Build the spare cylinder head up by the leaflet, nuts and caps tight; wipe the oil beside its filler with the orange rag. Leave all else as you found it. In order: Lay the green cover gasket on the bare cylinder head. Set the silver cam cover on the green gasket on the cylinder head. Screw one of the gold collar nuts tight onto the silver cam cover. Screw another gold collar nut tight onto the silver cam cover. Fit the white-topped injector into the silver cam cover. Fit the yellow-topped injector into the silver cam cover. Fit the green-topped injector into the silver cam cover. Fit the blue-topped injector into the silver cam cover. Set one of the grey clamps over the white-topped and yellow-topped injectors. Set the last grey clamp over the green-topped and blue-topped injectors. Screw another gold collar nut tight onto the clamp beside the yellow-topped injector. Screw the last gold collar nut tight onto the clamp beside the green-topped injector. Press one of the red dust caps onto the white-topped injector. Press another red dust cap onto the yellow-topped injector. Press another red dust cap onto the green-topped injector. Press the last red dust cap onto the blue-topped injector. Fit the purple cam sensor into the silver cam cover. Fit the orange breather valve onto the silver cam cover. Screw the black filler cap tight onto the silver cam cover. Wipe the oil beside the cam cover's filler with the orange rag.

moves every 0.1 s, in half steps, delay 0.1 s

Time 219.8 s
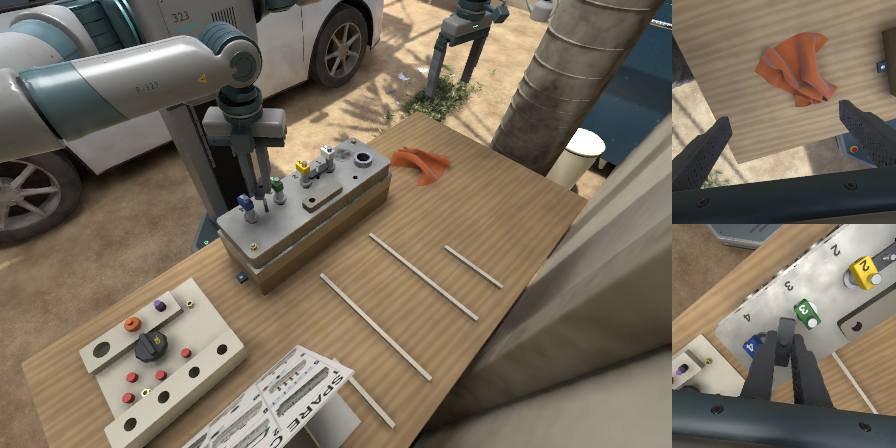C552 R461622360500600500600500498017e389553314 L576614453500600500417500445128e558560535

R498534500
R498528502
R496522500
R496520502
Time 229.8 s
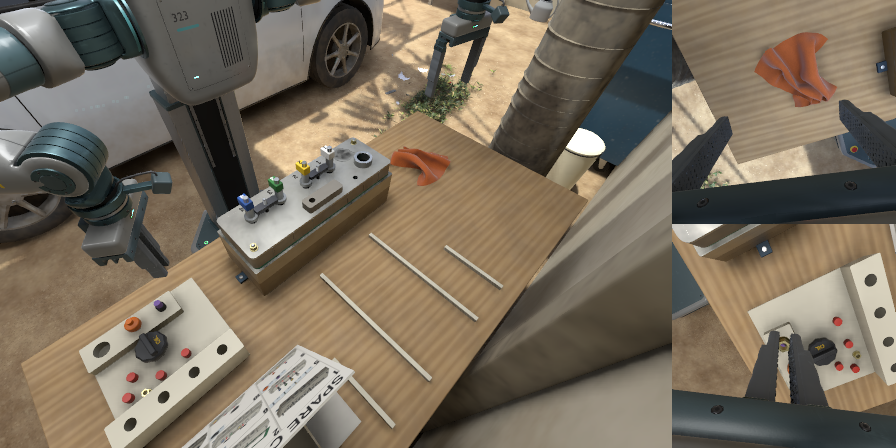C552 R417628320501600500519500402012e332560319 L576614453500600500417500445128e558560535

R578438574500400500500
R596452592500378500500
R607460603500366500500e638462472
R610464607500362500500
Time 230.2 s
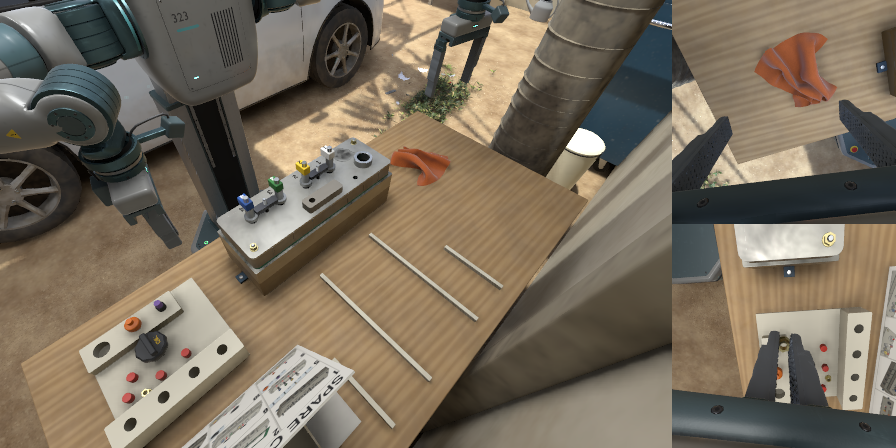C552 R429618331500600500567500426012e349555314 L576614453500600500417500445128e558560535

R610464607500360500500
R610466607502360500500
R610464607502358498500e657480502
R611464605502358498500e659476515
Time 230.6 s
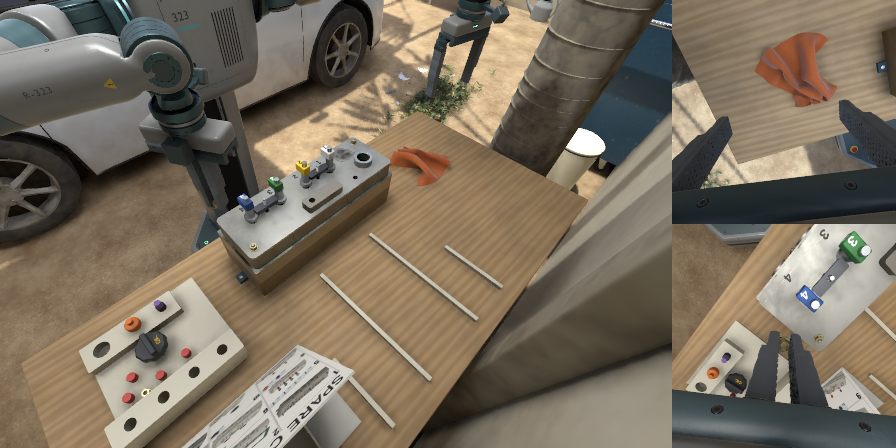C552 R447612349500600499600500496012e374550313 L576614453500600500417500445128e558560535

R611464605500358498500
R610464607500360498500
R608466607500360498500
R609466605502358498500e653498550
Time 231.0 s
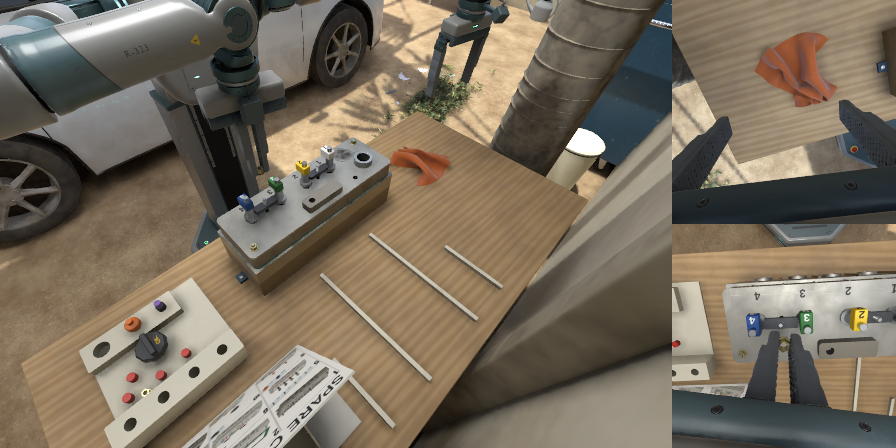C552 R466607366500600499573500568012e401547318 L576614453500600500417500445128e558560535

R603474599502358500500e643502555
R594486591500364500500e628510555
R572516573500398498500e598524544
R550544552500436498500
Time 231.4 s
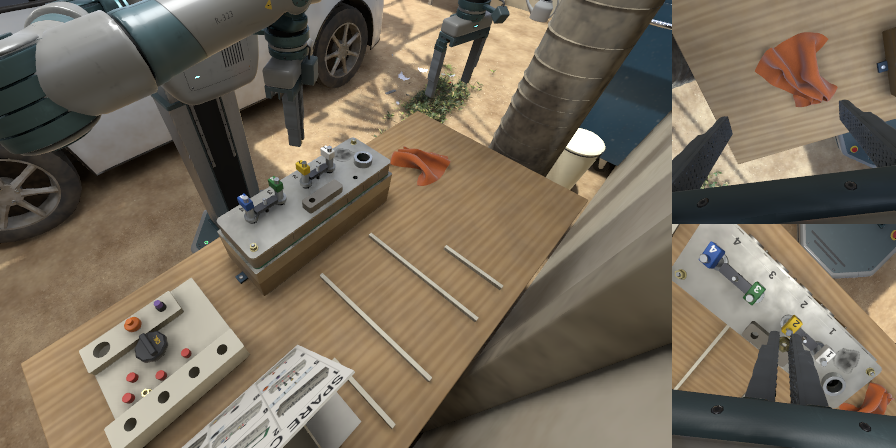C552 R483603382499600500504500600012e422547327 L576614453500600500417500445128e558560535

R527578529
R511594513
R502576504
hold
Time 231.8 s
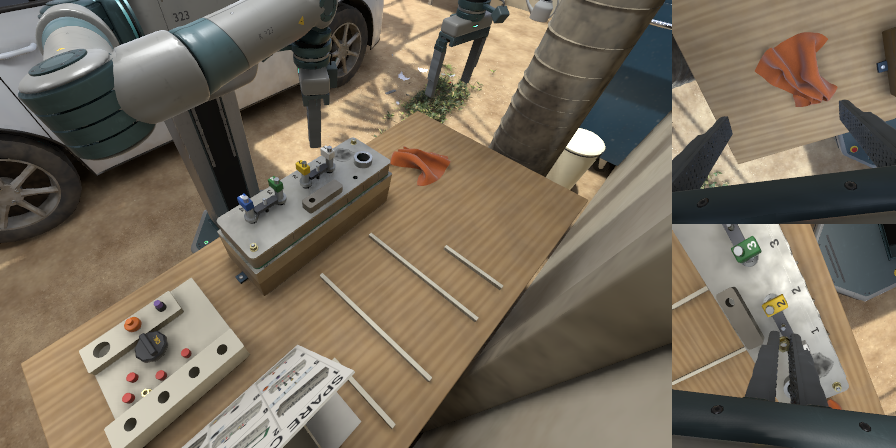C552 R488615388500600500484500599012e427556328 L576614453500600500417500445128e558560535

hold
R496502500
hold
hold
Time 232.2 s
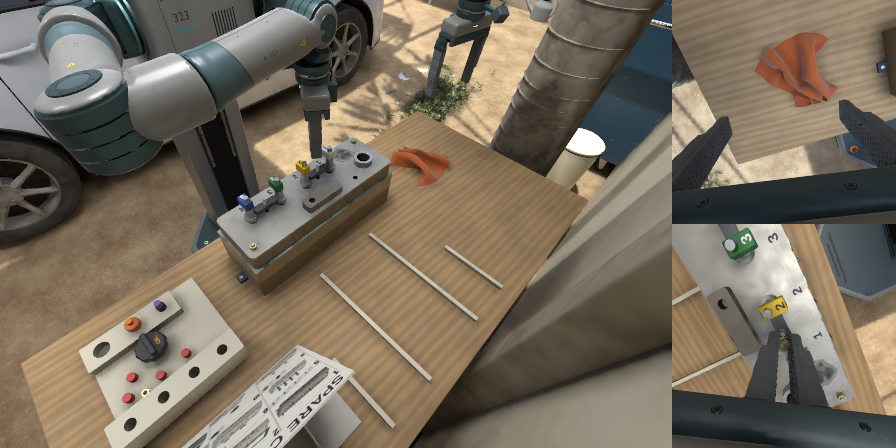C552 R488619388500600500484500599012e427557328 L576614453500600500417500445128e558560535

hold
hold
R496498500
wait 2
R496514500
R498530500
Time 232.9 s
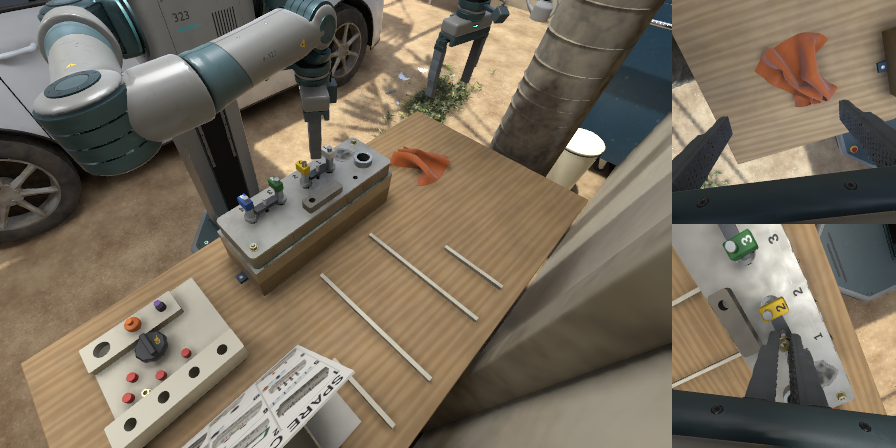C552 R488619387500600500484500599012e427558328 L576614453500600500417500445128e558560535

R498542500
R498540500
R498532500
R498526502
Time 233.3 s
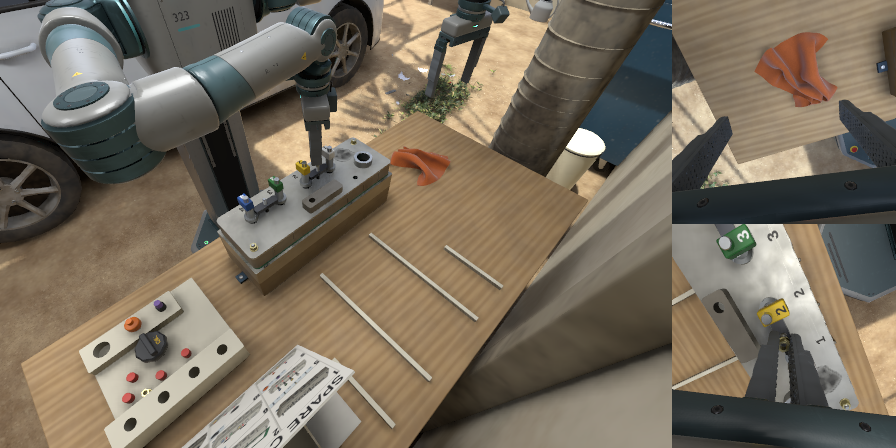C552 R488625387500600500484500599012e427562328 L576614453500600500417500445128e558560535

R498522502
R498518502
R496512500
hold
